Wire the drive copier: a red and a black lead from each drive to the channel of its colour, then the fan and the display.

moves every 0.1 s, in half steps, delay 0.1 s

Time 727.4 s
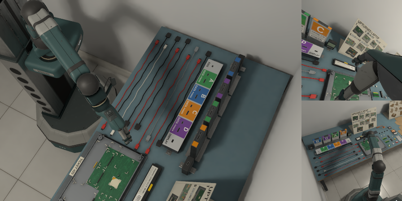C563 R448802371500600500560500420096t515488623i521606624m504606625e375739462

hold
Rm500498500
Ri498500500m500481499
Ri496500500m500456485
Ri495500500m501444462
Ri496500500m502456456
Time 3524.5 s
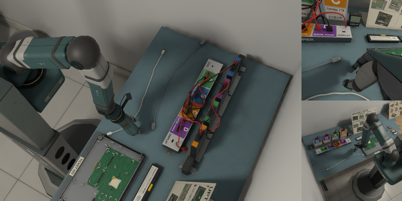C563 R458847394515588544546534418013t515527624i515568626m506544574e433703393

R474472475482470507500
R473478473481468508500
R473482473481468508500
R473482473482468509500
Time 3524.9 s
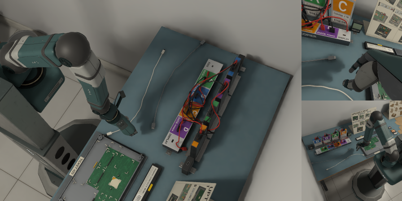C563 R452841389503594535562526426013t515527624i515568626m506544574e428697390

R470482473482468509500
R471484474483470508500
R482492484489480506500
hold
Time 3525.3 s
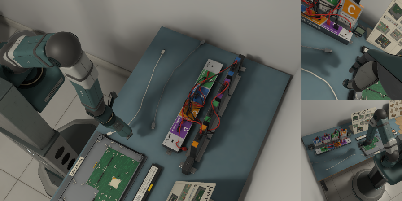C563 R445838383491597522576521438013t515527624i515568626m506544574e423693387

hold
hold
R533496484496496495500t500501500i500498500
R566494467491490492500i500499500
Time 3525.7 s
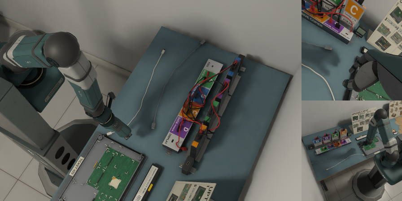C563 R446838382490597521577521439013t515527624i515568626m506544574e424693387

R581494460488488492500
R582492462488488489500
R581488463488488489500
R579484464487488490500
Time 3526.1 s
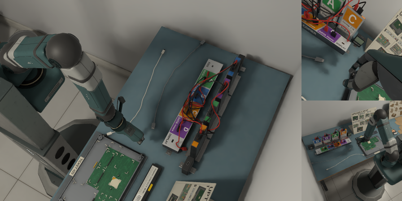C563 R463836374495599512583511445012t515528624i515567626m506544574e425695387

R579482464487488490500
R574482468487490490500
R548488479492494493500
hold
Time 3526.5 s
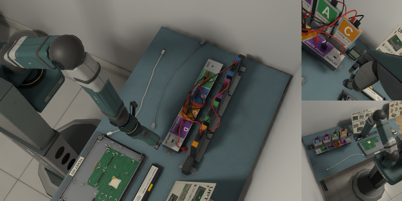C563 R479833366501600503588501452012t515528624i515567626m506544574e426697387

R500498500499500498500
hold
hold
R542494497506500508500
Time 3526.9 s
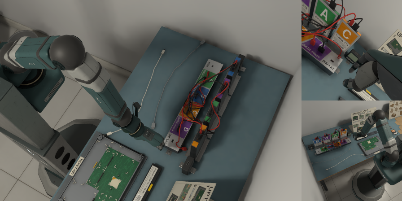C563 R480832366502600503588500452012t515528624i515567626m506544574e426697387

R579488493511500517500
R587480494514498520500
R576474498511500517500
R558472502509500514500
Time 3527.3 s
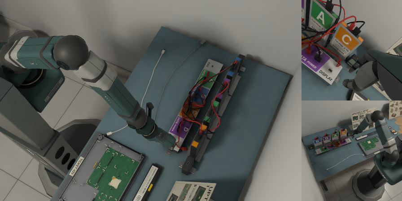C563 R494829365490599510587513453012t515528624i515567626m506544574e429699389

R541476503506500511500
R524486501
R508494501501500502500
hold
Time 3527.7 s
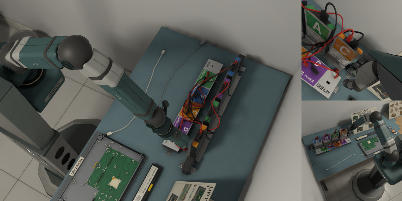C563 R501825365484598514586521454012t515528624i515567626m506544574e431701390

hold
R508516517496500485500i500499500
R517530530492502471500t501504499i501495499m500500499
R516538536493502469500t501500500i500499500m500499500
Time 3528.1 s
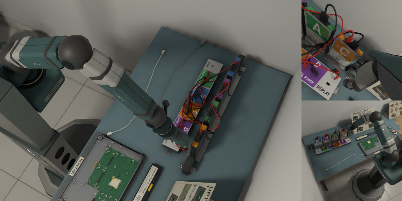C563 R503827367491599513587514453012t515528624i515566626m506544574e432702391

R511538532496502475500t500501500m499500500
R509538524499500486500
R506536513
R502522506
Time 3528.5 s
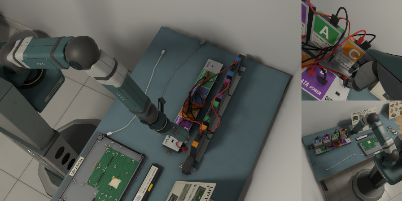C563 R506835373506599510588500452010t515529624i515565626m506544574e436708393

Rm501500500
hold
R500500500t500504500i501495500
hold
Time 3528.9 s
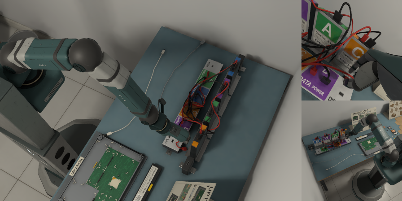C563 R506837373506599510588500452010t515530624i515566626m507544574e436708393

Rt500504500i501495500
Rt500504500i500495500
Rt500504500i500495500
Rt500504500i500494500
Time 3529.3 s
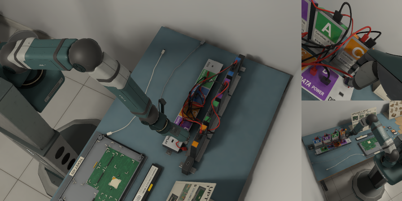C563 R506837373506599510588500453002t515535624i516559626m507544574e436708393

Rt500504500i501494500
Rt500504500i501494499
Rt500504500i501493498
Rt500504500i501494498
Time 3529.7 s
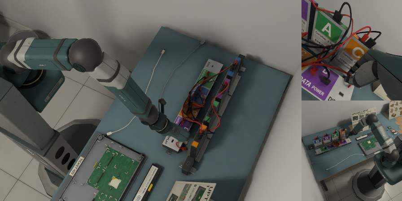C563 R506837373506599510588500453000t515539624i517552626m507544574e436708393

Rt500505500
Rt500506499
Rt500507499
Rt500507499
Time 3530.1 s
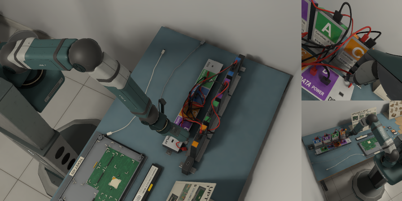C563 R506837373506599510588500453000t515540625i517552625m507544574e436708393

hold
Rt500505498i500496499
Rt501508496i501492497m500500497
Rt501510497i502490497
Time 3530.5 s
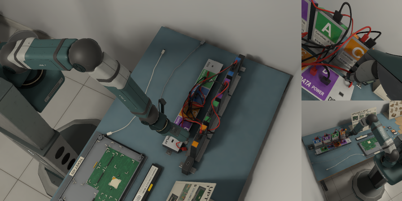C563 R506837373506599510588500453000t515542625i516553626m507544574e436708393

Rm500500497
Rm500500497
Rm500500497
Rm500500497
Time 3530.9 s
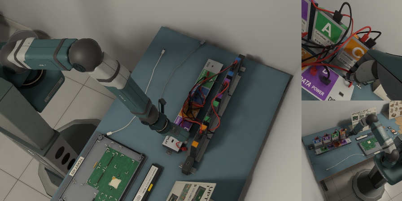C563 R506837373506599510588500453000t515542625i518552626m507544570e436708393

Rm500500497
Rm500500497
Rm500500497
R500498500m500501498
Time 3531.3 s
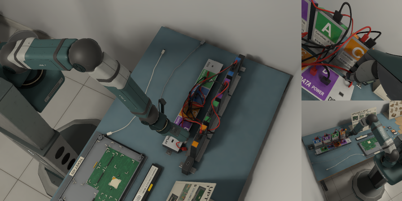C563 R506837373506599510588500453000t515542625i518552626m507544566e436708393

R499488496
R497478493
R495472491
R497468490498500501500
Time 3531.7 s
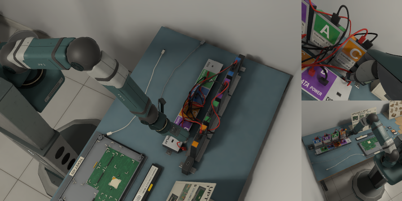C563 R506834372506599510588500452000t515542625i518552626m507545565e434705393

R494466489
R491464492
R486464496498500501500
R480466498
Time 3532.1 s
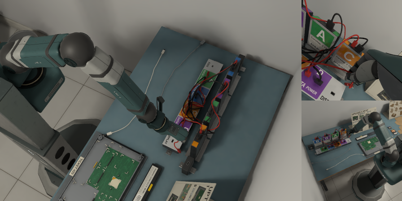C563 R504826370505599509588500452000t515542625i518552626m507545565e431699393

R465476505500502500500
R449486513503506497500
R440500521506512495500
R440508525511516494500
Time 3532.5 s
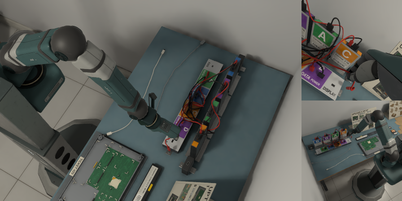C563 R494823373507599511586499448000t515542626i518552626m507545565e426693394

R450510525511516494500
R464508519509514495500
R479504512506508498500
hold
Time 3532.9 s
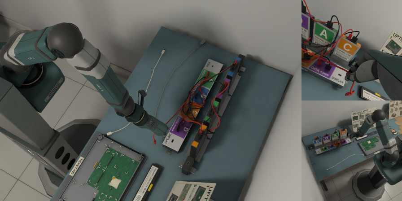C563 R486825377512598516580500441000t515542625i518552626m507545565e425692394

hold
hold
hold
hold
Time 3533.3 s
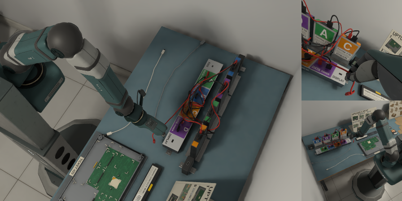C563 R486825377512598516580500441000t515542625i518552626m507545565e425691394

hold
hold
hold
hold
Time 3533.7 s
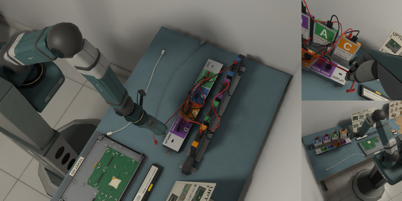C563 R486825377512598516580500441000t515542625i518552626m507545565e425691394

hold
hold
hold
hold
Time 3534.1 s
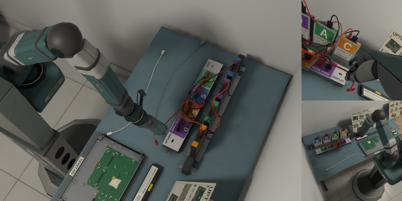C563 R486825377512598516580500441000t515542625i518552626m507545565e425691394

R489504509504504502500
R478510518510510502500
R467514526514514504500
R460516533518516506500
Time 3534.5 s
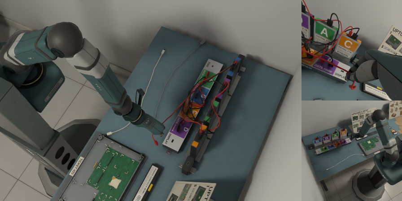C563 R482827381512597522577505436000t515542625i518552626m507545565e425691395

R452518539521520506500
R447520543521522506500
R447520543518522503500
R453516541516520500500
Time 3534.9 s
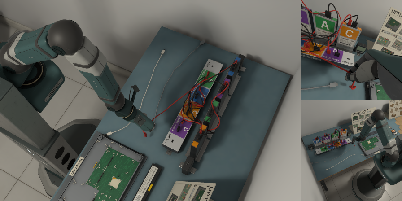C563 R471830390512593534566518427000t515542625i518552626m507545565e426691397

R459512535513516497500
R465510530510514497500
R470508524509510498500
R475504520507508499500
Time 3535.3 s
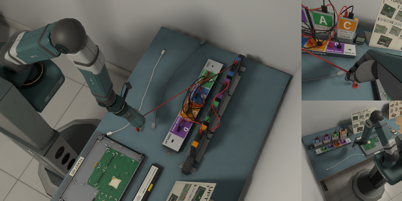C563 R464833396518590540558523422000t515542625i518552626m507545565e427692398

R486502511
R494500505
hold
R500500500500500500500
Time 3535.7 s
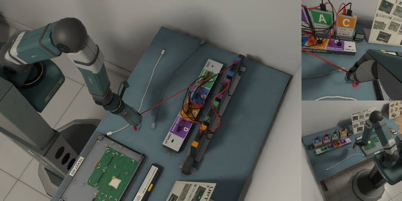C563 R462833398519589541557524421000t515542625i518552626m507545565e428692399

hold
hold
R493502495
R487506493498500501500
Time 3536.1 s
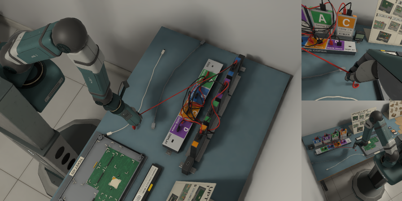C563 R462833398519589541556524421000t515542625i518552626m507545565e428693399

hold
R496502498
R499500498
hold
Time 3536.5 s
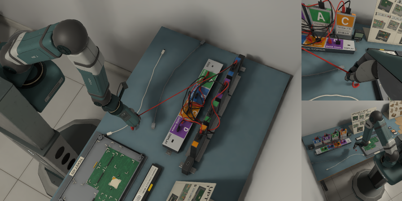C563 R461834397519590541556524421000t516542625i518552626m507545565e428693398

hold
hold
R493498495497498500500
R488498492
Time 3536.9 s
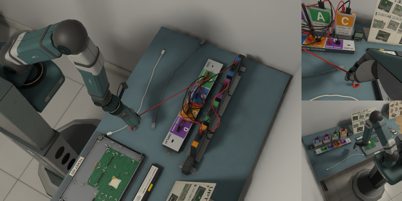C563 R460834397518590540556524421000t516542625i518552626m507545565e428693398

hold
hold
hold
hold
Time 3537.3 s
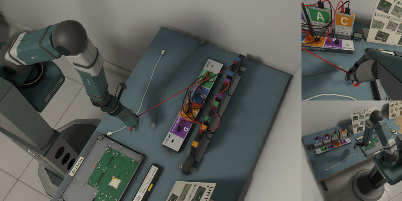C563 R460834396518590540557523421000t516542626i518552626m507545565e428693397

R492500493498498501500
R488500492
R489498493
hold
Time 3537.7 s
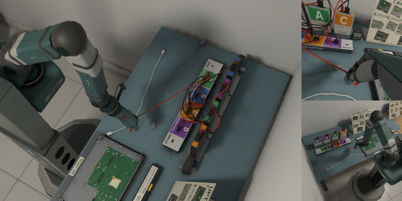C563 R458834395518590539557523421000t517542626i518552626m507545565e427693396

hold
R497500500
hold
hold
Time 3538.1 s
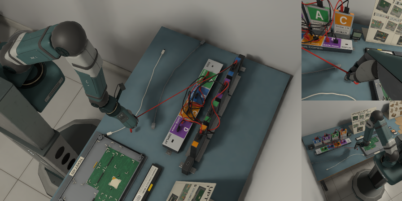C563 R458834395517590539557523421000t516542626i518552626m507545565e427693396

R493498495497500500500
R488498492
R489498493
hold
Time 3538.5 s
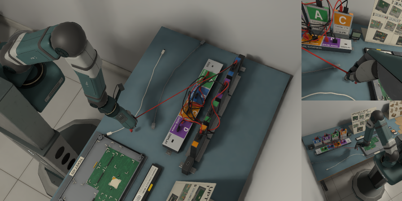C563 R457834394518591538557522421000t517542626i518552626m507545565e427693396

hold
hold
hold
R491500495498498501500
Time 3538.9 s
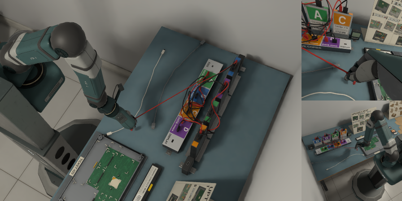C563 R457834394518591538557522421000t517542626i518552626m507545565e427693395

R487500493
R489498493498498501500
hold
hold
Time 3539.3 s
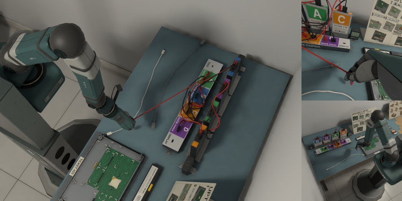C563 R455834393517591537557522421000t516542626i518552626m507545565e426693395

hold
R493500495500502500500
R488500492
hold
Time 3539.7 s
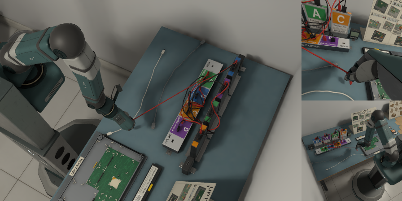C563 R454834392517591537556522420000t516542626i518552626m507545565e426693394

hold
hold
hold
R491498495
